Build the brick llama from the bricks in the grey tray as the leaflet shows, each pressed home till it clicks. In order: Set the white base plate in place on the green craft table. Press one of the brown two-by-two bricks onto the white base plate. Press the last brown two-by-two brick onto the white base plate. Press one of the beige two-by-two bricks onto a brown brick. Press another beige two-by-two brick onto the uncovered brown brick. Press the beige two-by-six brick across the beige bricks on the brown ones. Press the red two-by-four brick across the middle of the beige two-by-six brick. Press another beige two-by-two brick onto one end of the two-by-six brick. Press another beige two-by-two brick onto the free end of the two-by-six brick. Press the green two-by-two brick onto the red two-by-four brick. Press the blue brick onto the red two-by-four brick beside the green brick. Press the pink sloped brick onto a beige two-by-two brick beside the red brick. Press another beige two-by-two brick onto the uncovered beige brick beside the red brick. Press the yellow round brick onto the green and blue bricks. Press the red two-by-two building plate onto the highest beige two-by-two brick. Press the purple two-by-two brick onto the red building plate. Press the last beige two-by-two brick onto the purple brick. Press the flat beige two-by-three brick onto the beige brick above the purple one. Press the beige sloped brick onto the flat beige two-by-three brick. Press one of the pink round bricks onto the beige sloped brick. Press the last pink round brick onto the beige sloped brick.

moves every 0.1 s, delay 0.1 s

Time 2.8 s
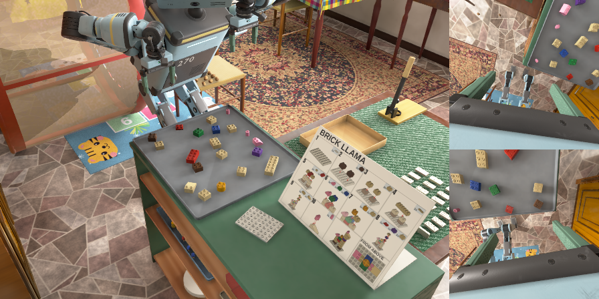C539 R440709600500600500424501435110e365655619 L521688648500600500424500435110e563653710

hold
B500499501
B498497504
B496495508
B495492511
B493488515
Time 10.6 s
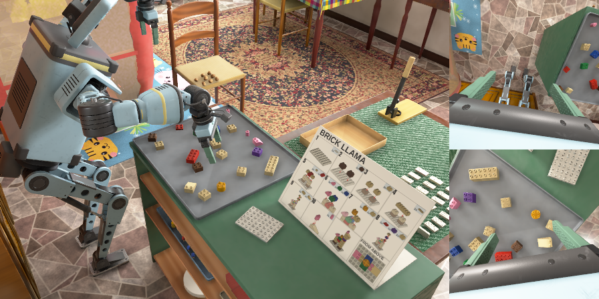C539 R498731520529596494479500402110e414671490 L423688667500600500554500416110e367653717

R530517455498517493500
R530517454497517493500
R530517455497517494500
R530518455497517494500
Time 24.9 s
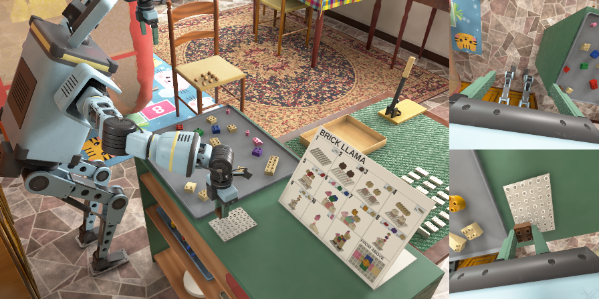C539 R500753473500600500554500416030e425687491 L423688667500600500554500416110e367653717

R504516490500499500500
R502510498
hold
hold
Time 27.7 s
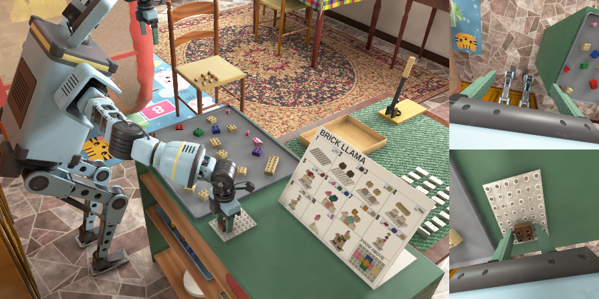C539 R502761469500600499554499416043e429691493 L423688667500600500554500416110e367653717

R491478513499494501500
R483480525499489502500e479480491
R476487534498485502500
R472493539498484503500
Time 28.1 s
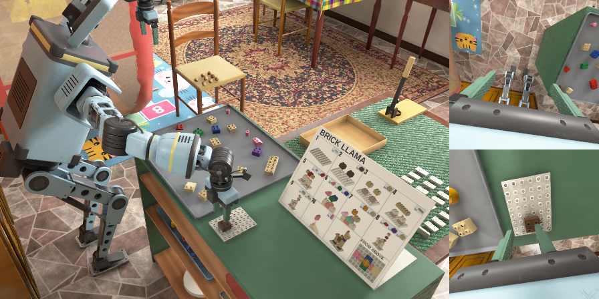C539 R498753475499600498561499421043e424686491 L423688667500600500554500416110e367653717

R470497541498484503500
R470498541498483503500
R471498541498483502500
R471498542498484502500
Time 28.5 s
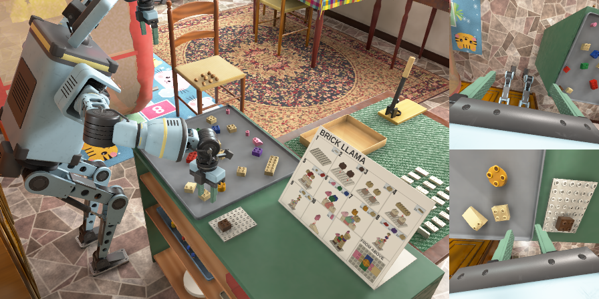C539 R484751495496600493581499442043e412674488 L423688667500600500554500416110e367653717

R471498541498484502500
R471498541498483502500
R472498541497483502500e496497500
R472497541497484502500e499500500
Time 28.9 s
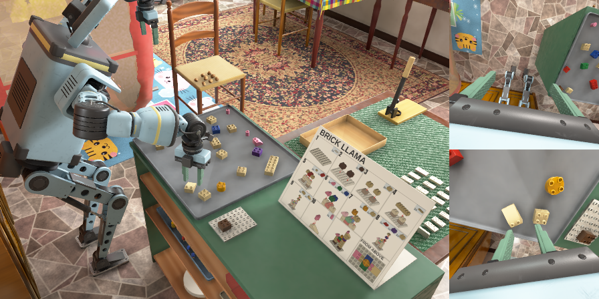C539 R474750511497599489592499461043e408671488 L423688667500600500554500416110e367653717

R472498540497484502500
R472498539497484501500
R475500537498485501500
R479502532498488501500
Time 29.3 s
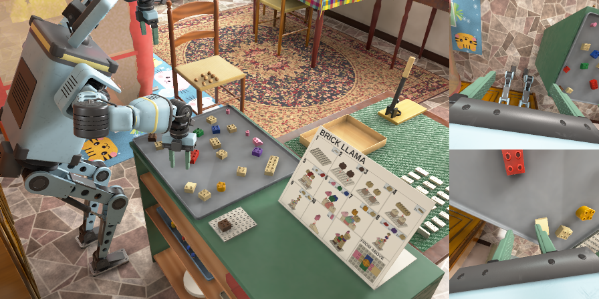C539 R461749529498599483599499485043e409670489 L423688667500600500554500416110e367653717

R485506522499491501500
R492509512500495501500
R497507506500498500500
hold
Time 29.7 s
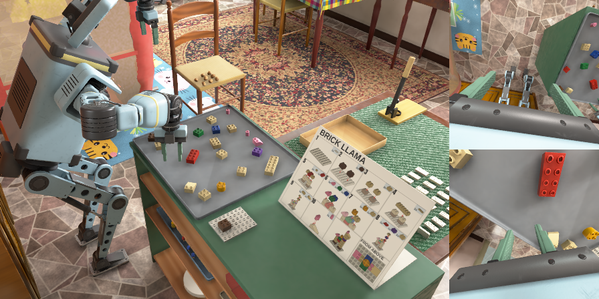C539 R455751539499598481600500499043e414673489 L423688667500600500554500416110e367653717

hold
hold
B500501500
B501505500
B501510500
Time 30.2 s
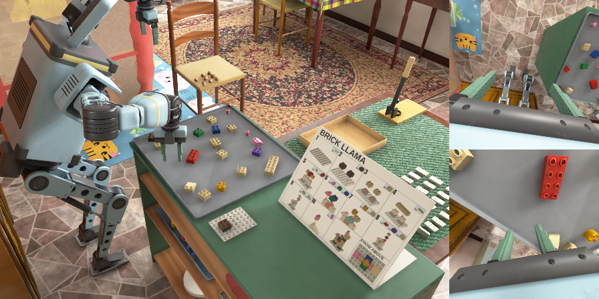C539 R455752540500598481600500499043e414673490 L423688667500600500554500416110e367653717

B501515500
B502520500
B502524500
B502528500
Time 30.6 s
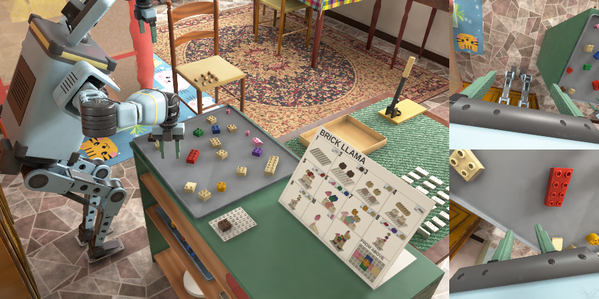C539 R452752545500598481600500499043e412673495 L420688672500600500554500416110e364653723

B502531500
B503533500
B503535501
B503536501
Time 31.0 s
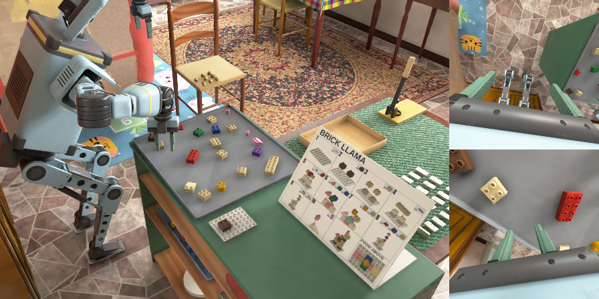C539 R445752557500598481600500499043e405673507 L413688684500600500554500416110e358653735

B503536500
R499500500 B503535500
B503534500
B502533500
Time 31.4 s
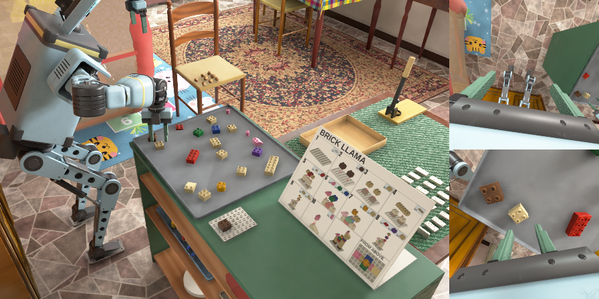C539 R438752572500598481600500499043e398673521 L406688699500600500554500416110e350653749

B502530500
B502527500
B502523500
B502518500
